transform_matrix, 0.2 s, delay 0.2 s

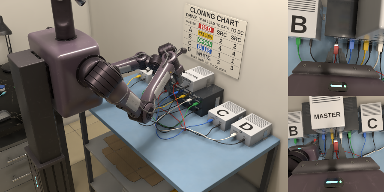R 624 -15 196, 42 0 -91, 0 -100 0, 15. L 654 109 83, 42 0 -91, 0 -100 0, 15. Base. Camera -398 -1091 995, 51 69 -52, 80 -60 -1
right matrix: 0.906 -0.001 0.424 0.624 -0.001 -1.000 0.001 -0.015 0.424 -0.001 -0.906 0.196; gripper: 0.015
left matrix: 0.907 0.004 0.420 0.654 0.003 -1.000 0.004 0.109 0.420 -0.003 -0.907 0.083; gripper: 0.015
base: 0.000 0.000 0.000

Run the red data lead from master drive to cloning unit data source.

right matrix: 0.905 -0.003 0.425 0.624 -0.003 -1.000 0.000 -0.017 0.425 -0.001 -0.905 0.196; gripper: 0.000
left matrix: 0.907 0.004 0.420 0.655 0.003 -1.000 0.005 0.107 0.420 -0.003 -0.907 0.083; gripper: 0.000
